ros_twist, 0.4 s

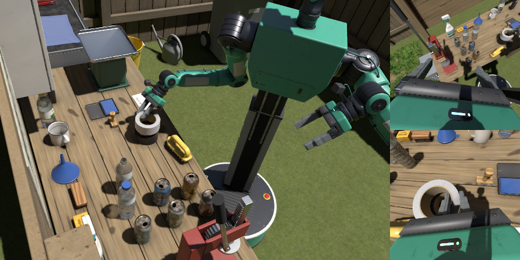R 230 -564 115, 62 -36 -70, -50 -86 0, 22. L 527 69 562, 35 -65 -67, -93 -21 -28, 110. Camera 1306 -132 1259, -68 -11 -72, -29 95 14

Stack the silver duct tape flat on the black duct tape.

right_twist: {linear: {x: 0.004, y: -0.005, z: -0.035}, angular: {x: 0.00, y: -0.01, z: -0.01}}
right_gripper: {position: 0.000}
left_twist: {linear: {x: -0.001, y: 0.000, z: 0.000}, angular: {x: 0.00, y: 0.00, z: 0.00}}
left_gripper: {position: 0.110}
